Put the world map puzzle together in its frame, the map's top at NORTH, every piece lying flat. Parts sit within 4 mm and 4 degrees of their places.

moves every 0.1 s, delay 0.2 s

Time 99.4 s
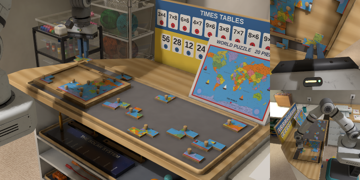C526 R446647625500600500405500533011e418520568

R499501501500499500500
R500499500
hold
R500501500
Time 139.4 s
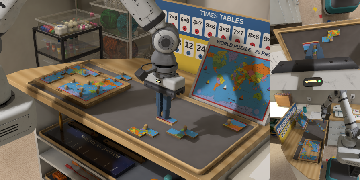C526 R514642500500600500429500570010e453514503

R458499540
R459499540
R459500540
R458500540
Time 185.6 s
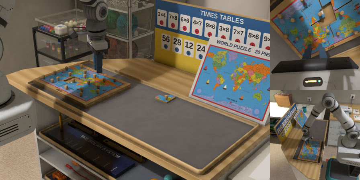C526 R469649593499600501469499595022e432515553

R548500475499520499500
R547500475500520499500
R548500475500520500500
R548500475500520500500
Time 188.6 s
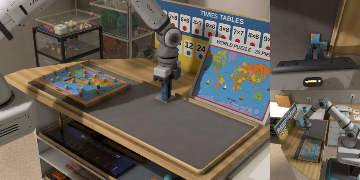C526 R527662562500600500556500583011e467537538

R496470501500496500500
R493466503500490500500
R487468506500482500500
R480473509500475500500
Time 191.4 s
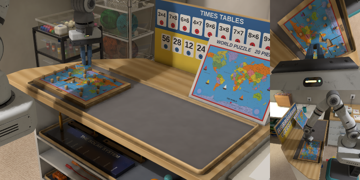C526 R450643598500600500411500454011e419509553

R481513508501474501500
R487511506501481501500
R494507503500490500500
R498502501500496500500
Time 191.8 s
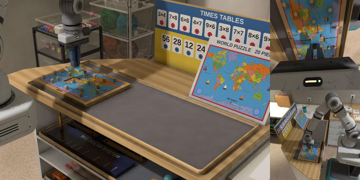C526 R441647602500600500436500423011e417511557

R500500500
hold
hold
R500509500500501500500
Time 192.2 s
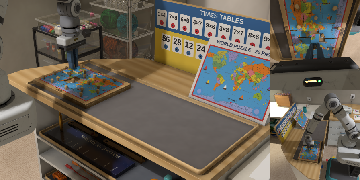C526 R440648602500600500441500419011e416511558

R500518500
R500521501
R501517501
R500511500
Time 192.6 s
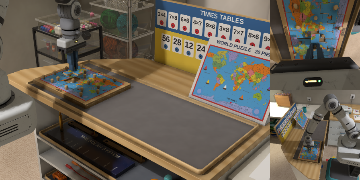C526 R440653603500600500440500420011e418515562

R500507500
R500505500
R500504499
R500504500
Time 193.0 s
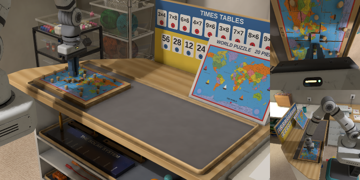C526 R440657603500600500440500420011e419517564

R500503500
R500502500
R500501500
hold
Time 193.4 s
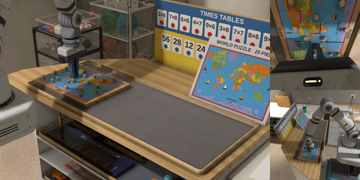C526 R440659603500600500440500420011e420518565

hold
hold
R500500499500500500512
hold
hold
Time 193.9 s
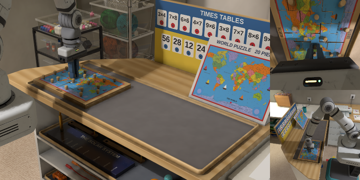C526 R440659603500600500440500420011e420518565

hold
R500498500
R500490500
R501480499
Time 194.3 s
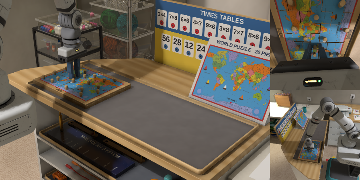C526 R440659603500600500440500420023e420518565

R506467495
R512458490500500500540
R519453484500500500540
R524453480500500500540
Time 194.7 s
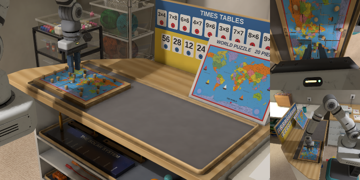C526 R442647601500600500440500420023e417511556

R526454478500500500540
R526457479499500500540
R521464482499500500540
R516473487499500500540
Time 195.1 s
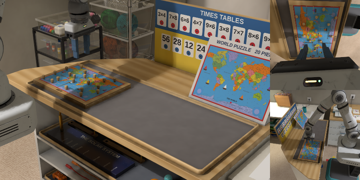C526 R452629592500600500440500420056e415502541

R509485493500500500540
R504494497500500500536
hold
hold
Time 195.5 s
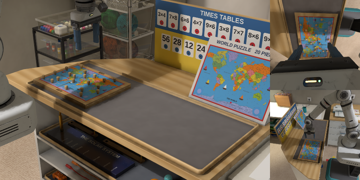C526 R456621589500600500440500420092e414500535

hold
hold
hold
hold
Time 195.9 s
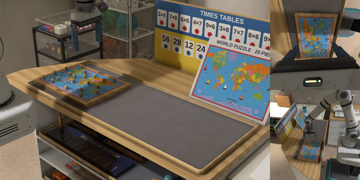C526 R456621589500600500440500420110e414500535

hold
hold
hold
hold
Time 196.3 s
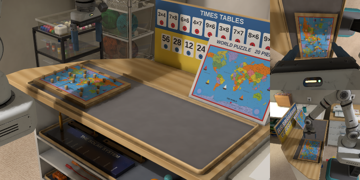C526 R456622589500600500440500420110e414500535

hold
hold
hold
hold
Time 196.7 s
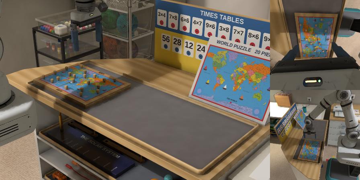C526 R456622589500600500440500420110e414500535

done
